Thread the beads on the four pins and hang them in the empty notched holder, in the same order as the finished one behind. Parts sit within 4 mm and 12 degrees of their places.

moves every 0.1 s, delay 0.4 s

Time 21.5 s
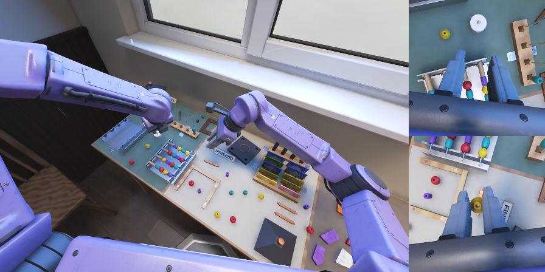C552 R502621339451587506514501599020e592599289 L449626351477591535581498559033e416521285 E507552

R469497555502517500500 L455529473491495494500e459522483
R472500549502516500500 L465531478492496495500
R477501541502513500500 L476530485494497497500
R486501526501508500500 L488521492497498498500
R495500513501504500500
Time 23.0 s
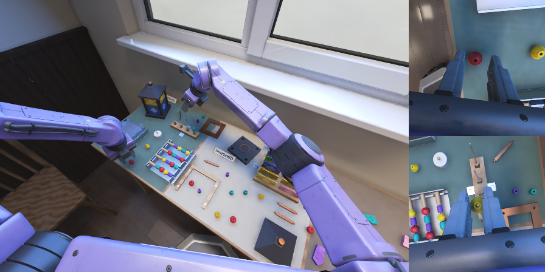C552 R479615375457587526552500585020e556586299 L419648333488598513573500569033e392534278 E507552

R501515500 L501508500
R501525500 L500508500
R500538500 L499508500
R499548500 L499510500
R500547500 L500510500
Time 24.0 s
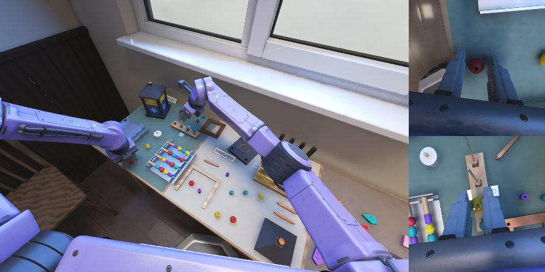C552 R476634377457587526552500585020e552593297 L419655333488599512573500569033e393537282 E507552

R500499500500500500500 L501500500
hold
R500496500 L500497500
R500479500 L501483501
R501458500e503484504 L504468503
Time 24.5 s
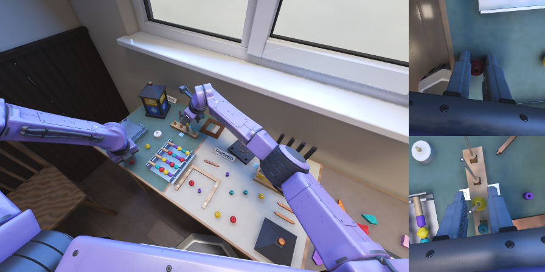C552 R477638377458587526552500585030e551595297 L419656333488599512573500569021e392538283 E507552

R503441496 L514460513
R508441490 L524463521
R519457475 L533470530
R531479462500500500495 L537475535e524496520
R539501450 L539478536e526499523
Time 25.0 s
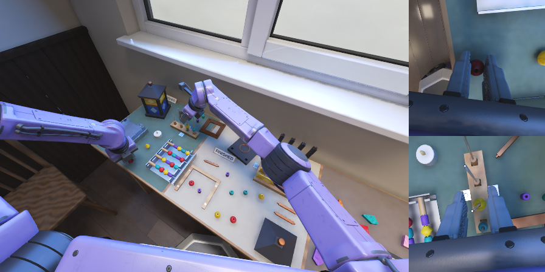C552 R477632377457587526552500585030e552592297 L419651333488599512573500569021e392535280 E507552

R541513446 L540478536e527500523
R540523446 L539478535501500500500e529500522
R539528448 L539478535
R538532449 L539479536
R538532449e547526464 L539479536
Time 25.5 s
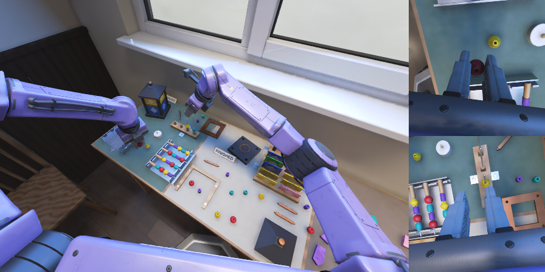C552 R486615366457586527553499585025e570591298 L432638345488599512573501569021e401531285 E507552

R538533449e545524460 L539479536
R538533450e544520456 L538478535
R538533450e543515453 L538479535
R536534452 L537479534
R529535461 L534482531
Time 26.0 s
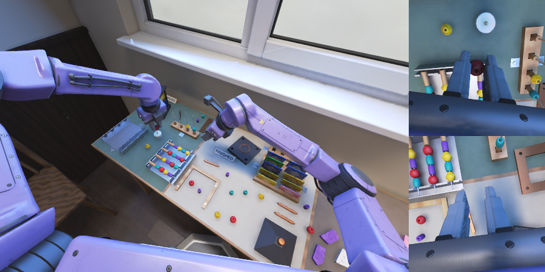C552 R503626343457586527553499585025e594604286 L449628361488598512573501569021e415532295 E507552

R521535472 L527485525
R511525485 L517491516
R504513493
hold
hold
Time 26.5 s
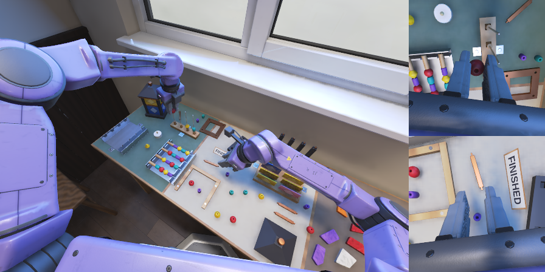C552 R520642322457586527552499585025e614611263 L467618378488599512573501569021e433538304 E507552

hold
R501504500 L497504503
R500508500 L495508505
R500511500 L494512505
R499511501 L497515502
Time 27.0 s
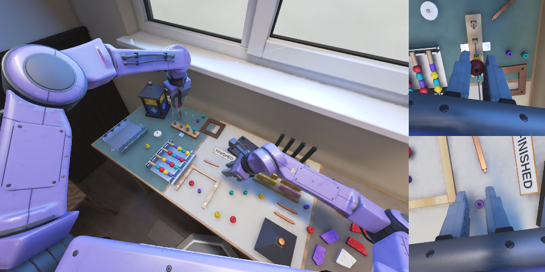C552 R522647319457586526552500585025e616611261 L470617381488598512573500569021e435539305 E507552

R500510500 L499526500
R500510500 L501540499
R500511500 L500550500
R500512500 L500551500
Re498505497 L500536500
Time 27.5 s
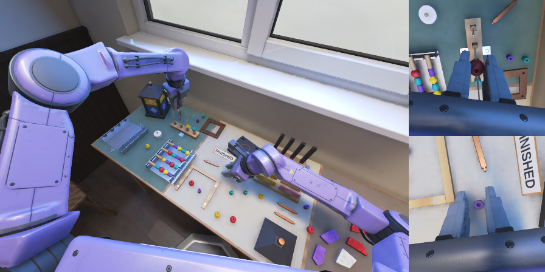C552 R522650319457587526552500585025e615613260 L469621382488598512573500569021e435542306 E507552

hold
L500503500
R500500500500500500475 L500499500500500500510
L500499500500500500509
L500500500
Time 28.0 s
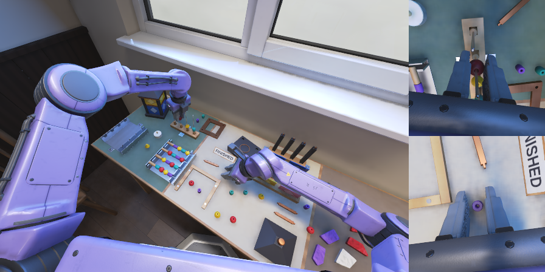C552 R522655319457587526552500585025e615614258 L469640382488598512573500569021e437550310 E507552

hold
R500497500 L499497500
R498482502 L500484500
R495464506 L500468500
R486455518 L500454500e492481492
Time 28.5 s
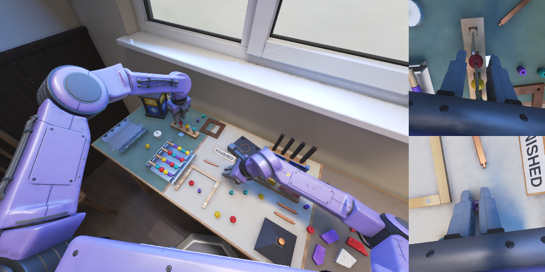C552 R522655319457587526552500585012e615614259 L469640382488598513573500569030e437550310 E507552

R477456530 L499449498
R470462540e465492546 L497453489
R467466545 L493461479
R466468546 L490474464
R466468545 L488485454
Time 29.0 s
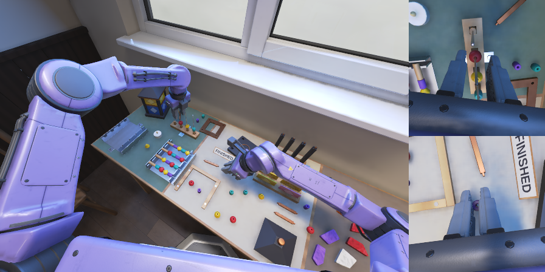C552 R519643323457587526552500585012e611610268 L469629382488598513573500569030e435544308 E507552

R466469545 L486494448
R466469546 L485498447
R465471547 L485500446
R465474548 L485500446e472481470
R464480549 L485500446
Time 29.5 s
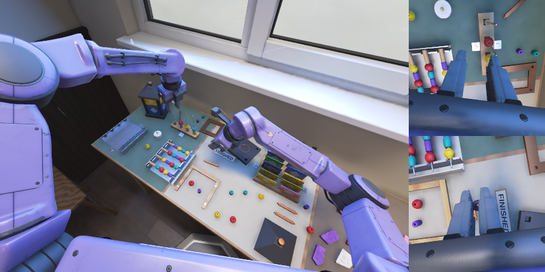C552 R504629342458587525552501585012e593604286 L465615370488598513573500569030e426530297 E507552

R464485550 L486499448
R467492546501501500500 L488500454
R472496539 L490500462
R483500525 L494501476
L497500488
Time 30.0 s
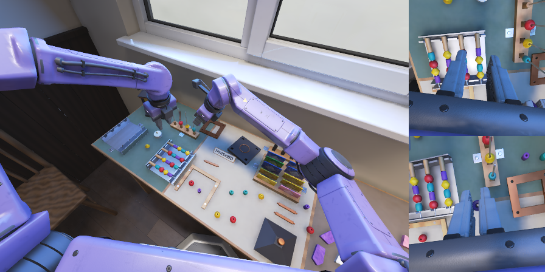C552 R489617363457587525552501585012e571592298 L459615346488598513573500569030e414521283 E507552

hold
hold
R501500501
hold
hold
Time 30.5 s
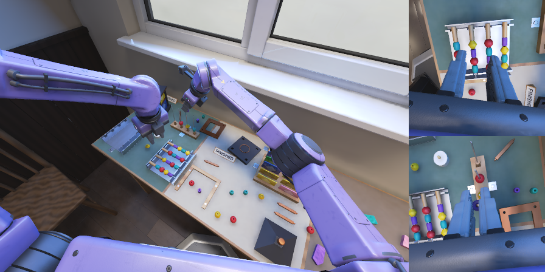C552 R479616375458587526553500585012e557586299 L456615334488598513573500569030e411518277 E507552

R494500503
R490501505
R490504505
R494508503
R499511501
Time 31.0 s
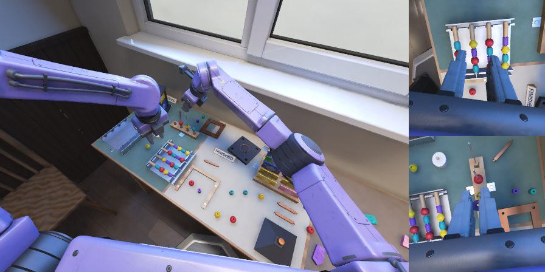C552 R479616376458587526553500585012e557586299 L456615334488598513573500569030e410518277 E507552

R501514500
R501525500e499517497
R500538500
R499548499
R500547500500500500510
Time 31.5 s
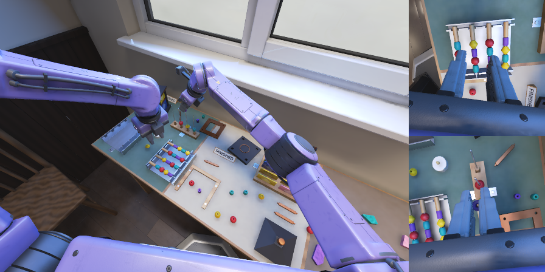C552 R476619377458587526553500585012e552586299 L456615334488598512573500569030e410518277 E507552

R501533500
R501513500 L501500499
R500483500 L503502497
R500460499 L505504495500500500495
R503444497500499500500 L507505494
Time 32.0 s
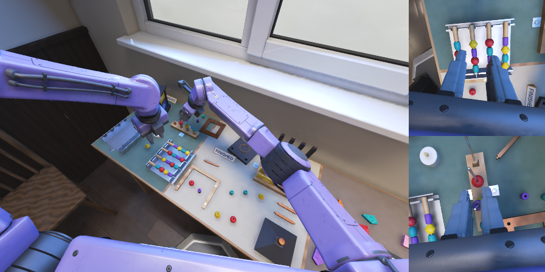C552 R476636377458587526552500585022e551595296 L456614334488598512573500569030e410518277 E507552

R508443492500498500500 L508506493
R520460480500495500500 L509506492
R533482467500493500511e553513498 L510507491
R543501457499491500500e564526491 L511507491
R547509453499490500500 L512507491
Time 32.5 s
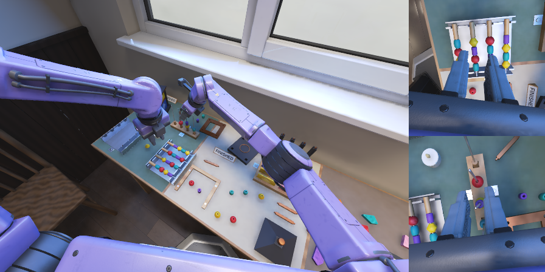C552 R477624377457587526552500585022e554588298 L458616332488598512573500569025e412518277 E507552

R547512453499490500500 L511507491
R546513453499490500500 L510507491
R545513453499490500500 L510508491
R546513453499490500500 L510508491
R547512453499490500500e550513465 L511508491
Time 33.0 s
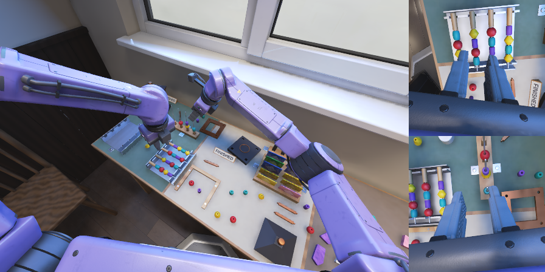C552 R492618361455586522542500591033e579596295 L462619329488598513573500569025e415517279 E507552

R547512452499490500500e548511461 L510507491
R546512452499490500500e545508458 L510507491
R546513453499490500500 L510507491
R546513453499490500500 L511508491
R547513453499490499500e543485449 L511508491
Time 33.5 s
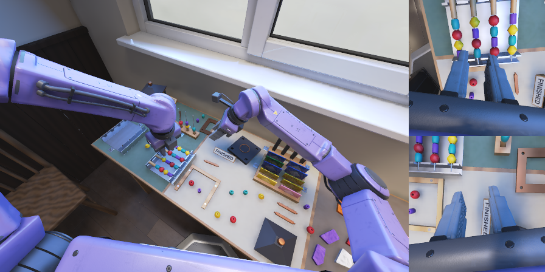C552 R513623341452586515529499596033e603602281 L467622325488598512573500569025e420516280 E507552

R546512453499490499500e543474446 L511508491e509501505
R546512453499490500500e539465444 L510507491
R546512453499490500500e534461441 L510508490
R547512453499491500500e527459438 L510508491
R547512453499491500500 L510508491
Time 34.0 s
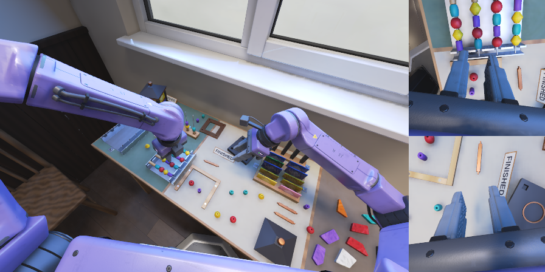C552 R531628323450586509516500599033e619602264 L471626321488598512573500569025e424516282 E507552

R547512453499490500500 L510507491
R547512453499490500500 L510507491
R547512453500490500500 L511508490
R547512453500490500500 L517513485
R547512453500490500500 L525519478
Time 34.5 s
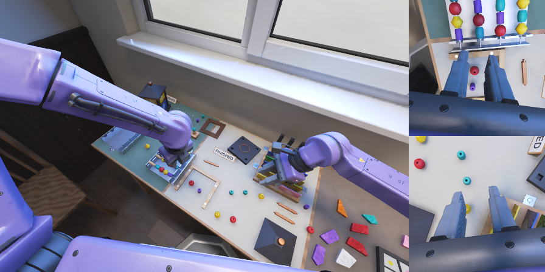C552 R553633301450587501501500600033e634581233 L476629317488598512573500569025e430516284 E507552

R547513453499491500500e484459458 L533525472
R545515456499491500500e484464465 L536529470
R537519464499492500500e488476480 L531533474500500499500
R526523475499494500500e495489491 L522532481
R514518486e499497499 L511523490
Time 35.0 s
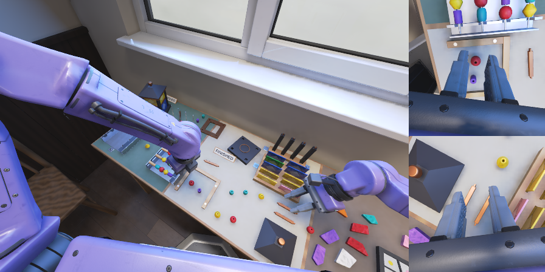C552 R572638283450587494488499599033e633565213 L482634312488598512573500569025e438516285 E507552

R506510495500498499500
hold
hold
hold
L500511501
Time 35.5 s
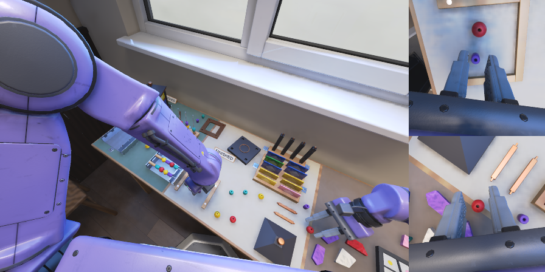C552 R586647268451586488478500597033e628555204 L494648302488598513573500569025e459521287 E507552

L499521501
L499525501
R500500500 L499518500
L500510500
hold
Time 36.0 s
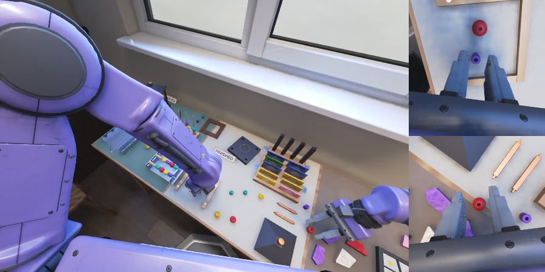C552 R587647268452587488477500597033e628556204 L494649302488599513573500569025e460522287 E507552

hold
L499500500500500500475
hold
hold
hold
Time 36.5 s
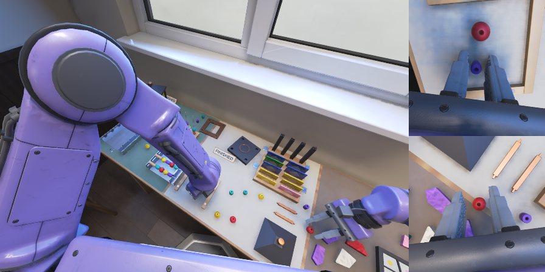C552 R587647268452587488477500597033e628556204 L494656302488599513573500569025e466526289 E507552

L500497501
L499480504
L496463511
L490457527e448485502
L483464542e446494509
L478473555e450503513
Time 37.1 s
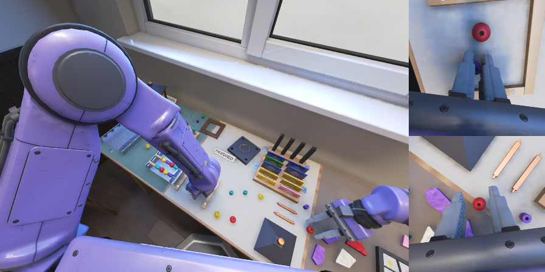C552 R587647268452587488477500597033e628556204 L494656302488599513573500569013e465525288 E507552

L477477561e457507513
L476479562
L477479562
L476479561
L477480561
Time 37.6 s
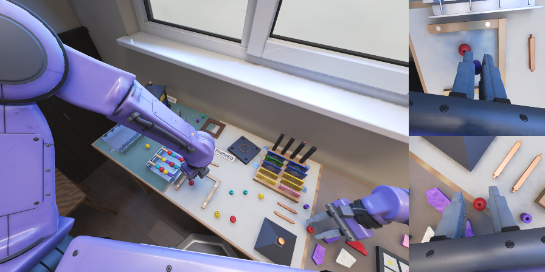C552 R587647268452587488477500597033e628555204 L488640317489599512573500569013e443522291 E507552

L477480562
L477480562
L477479561e489519514
L477479561
L477479561
